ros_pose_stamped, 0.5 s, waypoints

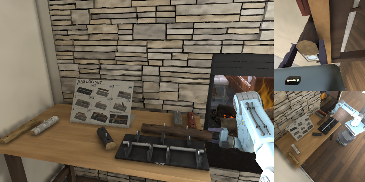R 347 -452 -4, 93 36 1, 1 -1 -100, 62. Base. Camera 189 520 615, 52 -78 -33, -84 -55 -2
pose: {position: {x: 0.3469, y: -0.4520, z: -0.0038}, orientation: {x: -0.582, y: 0.395, z: -0.407, w: 0.583}}
gripper: {position: 0.0618}
base: {forward: 0.0000, left: 0.0000, turn_left: 0.000}

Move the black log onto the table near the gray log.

pose: {position: {x: 0.3001, y: -0.4692, z: 0.0136}, orientation: {x: -0.582, y: 0.395, z: -0.408, w: 0.582}}
base: {forward: -0.0002, left: -0.0001, turn_left: -0.001}
